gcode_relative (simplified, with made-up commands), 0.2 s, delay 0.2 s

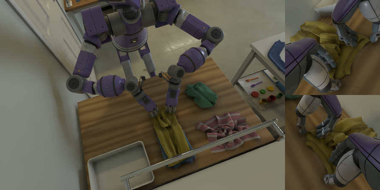R 494 -52 18, 3 2 -100, 89 45 4, 30, tips 15 24 124, 21 69 125, 4 70 125, -13 70 122. L 511 52 19, 2 -2 -100, -86 50 -3, 30, tips 15 -24 124, 21 -69 126, 4 -69 125, -13 -70 122. Base. Camera 873 -133 872, -50 6 -86, 32 94 -11

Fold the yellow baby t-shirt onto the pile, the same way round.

T1 G91 G1 X1.2 Y0.1 Z-1.8 A0.0 B0.0 C0.0 S24.7
T1 M100 (thumb) 0.0 0.4 0.0
T1 M100 (ring) 0.0 -0.4 0.0
T2 G91 G1 X1.1 Y-0.3 Z-2.4 A0.0 B0.0 C0.0 S24.7
T2 M100 (thumb) 0.0 0.7 0.0
T2 M100 (index) 0.0 3.0 0.0
T2 M100 (middle) 0.0 1.4 -0.1
T2 M100 (ring) 0.0 1.3 0.0
